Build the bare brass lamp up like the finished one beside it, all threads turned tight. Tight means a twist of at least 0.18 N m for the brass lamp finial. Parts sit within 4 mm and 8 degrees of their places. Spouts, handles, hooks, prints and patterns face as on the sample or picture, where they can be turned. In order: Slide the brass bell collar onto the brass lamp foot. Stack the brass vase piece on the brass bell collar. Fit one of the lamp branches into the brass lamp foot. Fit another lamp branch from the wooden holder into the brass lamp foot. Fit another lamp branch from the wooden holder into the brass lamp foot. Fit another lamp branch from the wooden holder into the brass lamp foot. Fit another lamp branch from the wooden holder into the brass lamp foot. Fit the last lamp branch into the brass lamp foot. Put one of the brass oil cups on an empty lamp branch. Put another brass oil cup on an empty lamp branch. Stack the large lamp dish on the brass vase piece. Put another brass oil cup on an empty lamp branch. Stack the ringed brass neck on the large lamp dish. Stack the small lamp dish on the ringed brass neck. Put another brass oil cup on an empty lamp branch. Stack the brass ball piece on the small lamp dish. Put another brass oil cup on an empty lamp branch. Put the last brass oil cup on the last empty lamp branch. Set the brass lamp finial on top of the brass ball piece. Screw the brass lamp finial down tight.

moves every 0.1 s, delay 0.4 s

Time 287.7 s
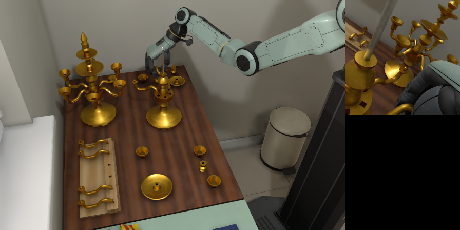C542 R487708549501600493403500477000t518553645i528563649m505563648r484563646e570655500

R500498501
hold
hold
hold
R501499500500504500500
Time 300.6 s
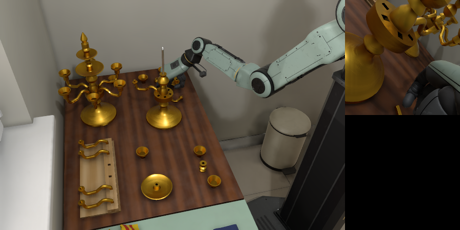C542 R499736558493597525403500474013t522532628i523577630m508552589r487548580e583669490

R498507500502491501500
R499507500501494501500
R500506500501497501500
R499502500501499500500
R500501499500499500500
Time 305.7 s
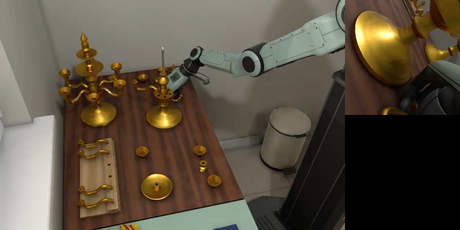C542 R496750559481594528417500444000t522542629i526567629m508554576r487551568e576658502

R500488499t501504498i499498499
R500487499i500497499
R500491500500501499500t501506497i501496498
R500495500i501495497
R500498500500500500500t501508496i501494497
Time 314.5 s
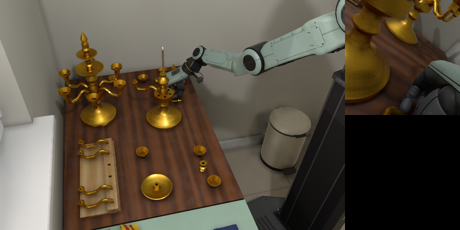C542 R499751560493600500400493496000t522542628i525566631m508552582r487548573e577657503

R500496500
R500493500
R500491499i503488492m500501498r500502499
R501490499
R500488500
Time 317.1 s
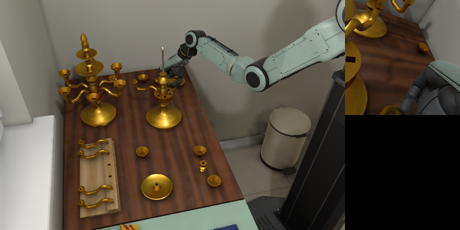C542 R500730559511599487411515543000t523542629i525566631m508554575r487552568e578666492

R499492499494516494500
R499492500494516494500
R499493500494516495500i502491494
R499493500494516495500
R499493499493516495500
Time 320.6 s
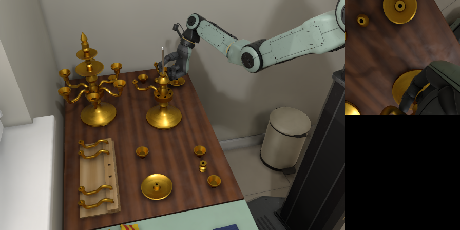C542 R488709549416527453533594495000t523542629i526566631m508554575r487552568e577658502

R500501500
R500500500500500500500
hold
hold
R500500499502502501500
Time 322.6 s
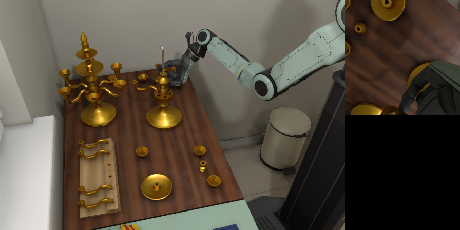C542 R486711548404518479520598496000t523542629i526567631m508554575r487552568e587672487

R500503500
R500502500
R500502499
hold
R500501500
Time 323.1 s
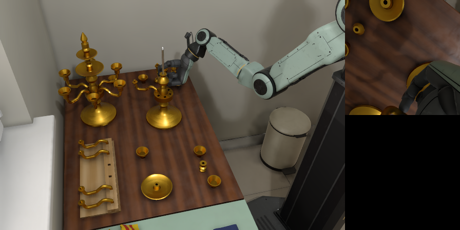C542 R486712548404520479521598496000t523542629i526567631m508554575r487552568e586671488

hold
hold
hold
hold
R501502500499501499500
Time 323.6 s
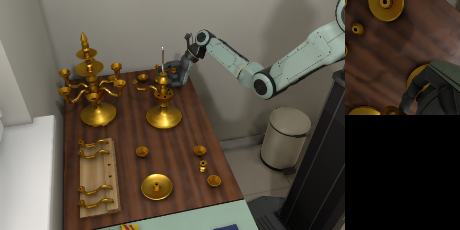C542 R486713548404520479521598496000t523542629i526567631m508554575r487552568e586671488

R501504500498502499500
R500506500
R500506500
R500505500
R501504500
hold
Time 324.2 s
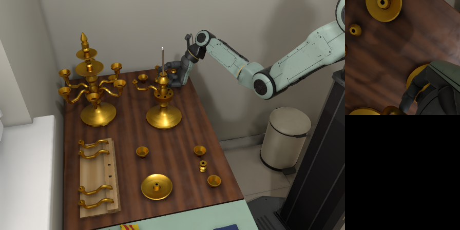C542 R486714548404520480522597494000t523542629i526567631m508554575r487552568e586671488

hold
hold
R500500500500499500500t500504498i500495497
Rt499500500i500499500
Rt500499500i500501500
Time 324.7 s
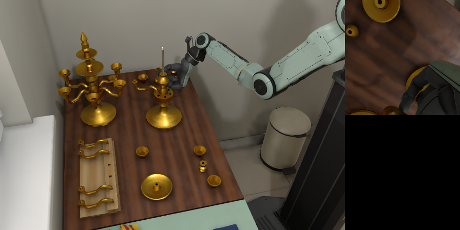C542 R486716548404520480522597494000t523543629i526567631m508554575r487552568e586671488

hold
R500499499500501500500t500498500i500501499
Rt500498500i500501499
R502499500t500495500i500505499m500500501r500500501
R503499501t500492500i499511499m500499506r500498505
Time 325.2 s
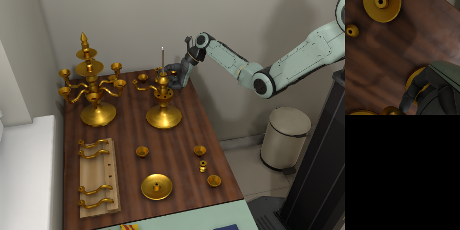C542 R486717548404520479522597494000t523542629i526568632m508554575r487552568e586671488

R504499501i498511499m500499507r500497508
R506498501500499499500t500497500i498505500m500500507r500497508
R509496501501497498500m500500507r500499506
R511494502502495497500m500500506r500499504
R509492502503492496500i500499500m500499505
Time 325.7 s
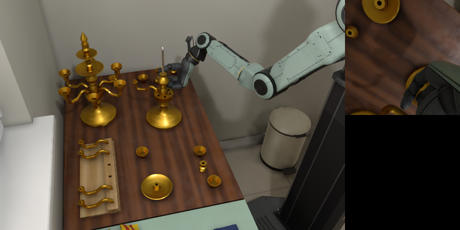C542 R487716548404520480522597493013t523534629i525579630m508553580r487550573e586671488

R505490501504489495500
R501489499504487494500
R499488498505486493500
R498489497506485492500
R498489497506485493500
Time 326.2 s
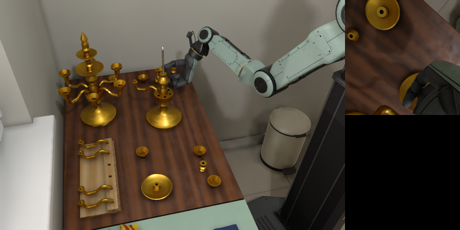C542 R492713549409527470528596501013t523534629i524579630m508552589r487548579e586669491

R497488497506485494500
R496489497506485494500
R495489496506485494500
R494489495507485494500
R494490495507485494500
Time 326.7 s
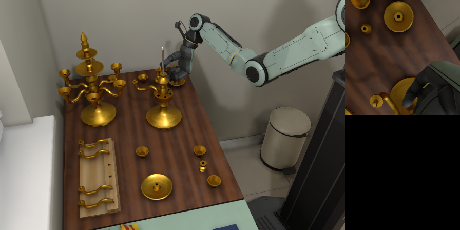C542 R492707546425543450537590521013t523534629i524579630m508552589r487548579e578662497

R494490495507485495500
R493489494507485496500
R493489493507485496500
R493489494508485496500
R493490493508485496500
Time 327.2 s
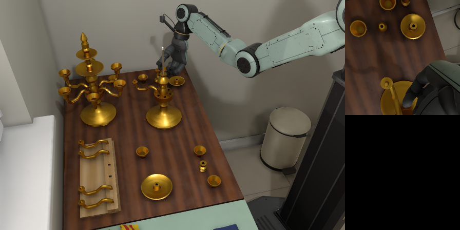C542 R490702544447557438537582544013t523534629i524579630m508552589r487548579e569655500

R493489492508484497500
R493490491508484498500
R493490491507485498500
R492489491507485498500
R492489491508485499500
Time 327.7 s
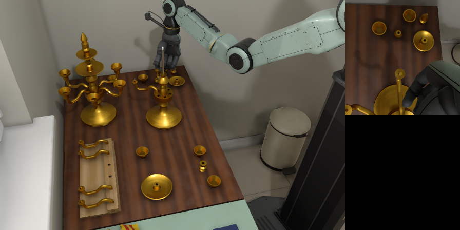C542 R487696539471570435526572565013t523534629i524579630m508552589r487548579e562651498

R492490491508486499500
R494491491506487499500
R495492493505490500500
R497496496503494500500
hold
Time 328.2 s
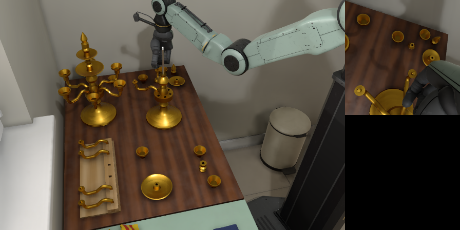C542 R484691535491580440506560580013t523534629i524579630m508552589r487548579e557650493

hold
R498497497502496500500
R495493493504491500500
R493490489506487501500
R492489487507485501500
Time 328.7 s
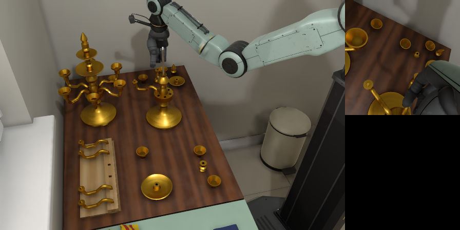C542 R483689533497583444498556583013t523534629i524579630m508552589r487548579e555650491

R492488487508485501500
R492488487508484501500
R492488486507484502500
R491487485507484502500
R492486484507484502500
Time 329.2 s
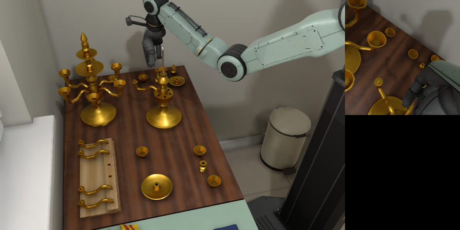C542 R479684528508589455477546586013t523534629i524579630m508552589r487548579e553652486

R492486483506484503500
R492486483506483503500
R491485482506483503500
R491484481506484503500
R491483480506484504500
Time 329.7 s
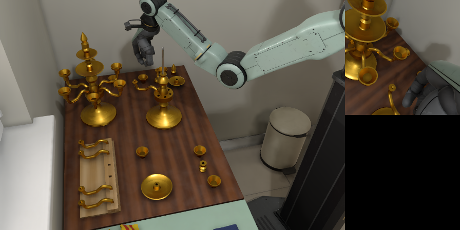C542 R475677520516595472449532579013t523534629i524579630m508552589r487548579e552654479

R491482480505484504500
R490481478505484504500
R489479476505484504500
R489477474505483505500
R488473471504483505500
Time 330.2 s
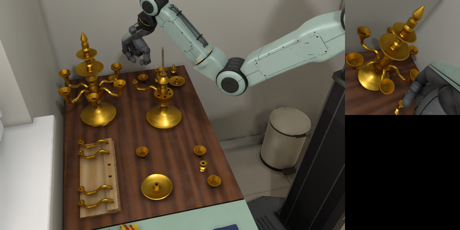C542 R470668510515598489424519562013t523534629i524579630m508552589r487548579e551656474

R487471468504484504500
R486468467504485504500
R486466465503486504500
R486465465502489504500
R485465466501491503500
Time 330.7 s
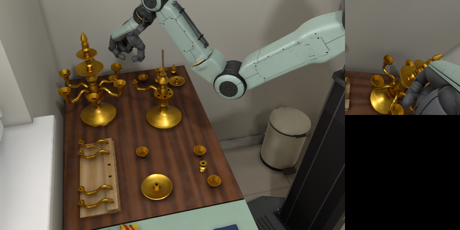C542 R464654495508600502407507535013t523534629i524579630m508552589r487548579e548655468

R486466467501493502500
R487468469501496501500
R488471474500498501500
R490477480
R495488489500499500500
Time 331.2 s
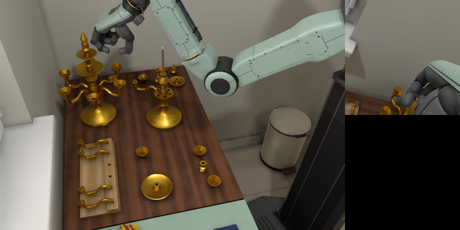C542 R456635476500600508401499516013t523534629i524579630m508552589r487548579e538645461

R499496496
hold
hold
hold
Rt500497504i499505507m499500505
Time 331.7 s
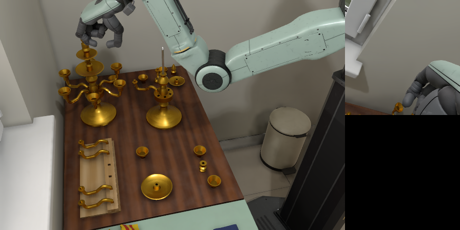C542 R452625467500600509401499513013t523534629i524579630m508552589r487548579e532638456

Rt500485515i500519517m498504524
Rt499469520i501536519m498530550
Rt500464514i504538509m500557551
Rt498472505i506521502m502566533
Rt498484499i506509499m502539512
Rt498492499i504503500m501521501
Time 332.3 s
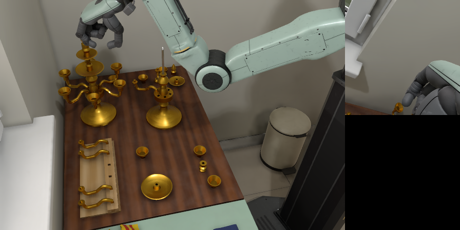C542 R452625467500600508401498513029t523524639i523593644m507553606r487548579e532638456

Rt499496499m500508499
Ri501501500
R500501500
R500503500e500503500
R500507500e500507500
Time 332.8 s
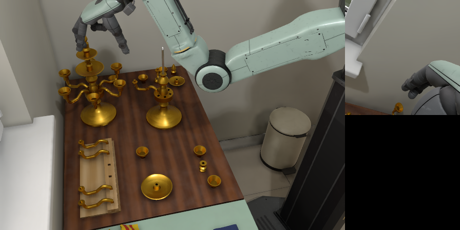C542 R452625467500600508401498513115t520488648i530624650m508622651r487548579e532638456

R500511500e500512500
R500515500e500516500
R500519500e500519500
R500522500e501521500
R500525500e502524500
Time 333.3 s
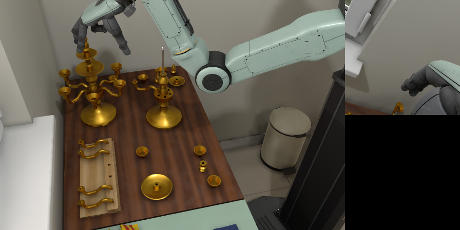C542 R452628467499600508401498513115t520487648i531623650m508626650r487548579e532641456

R501524500e501523500
R501522500e501522500
R500520500e500520500
R500520500e500520500
R500518500e499519500
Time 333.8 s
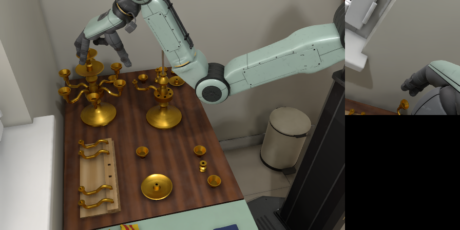C542 R452640467500600508401498513115t520487648i531623650m508626650r487548579e533653456

R500519500e499519500
R500521500e500521500
R500522500e500521500
R500520499e500520500
R500518499e500519500
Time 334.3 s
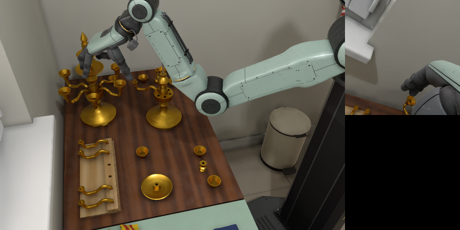C542 R452651467499600508401498513115t520487648i531623650m508626650r487548579e532665456

R501518500e500519500
R501518500e500519500
R500520500e500520500
R500520500e500520500
R500520500e500520500
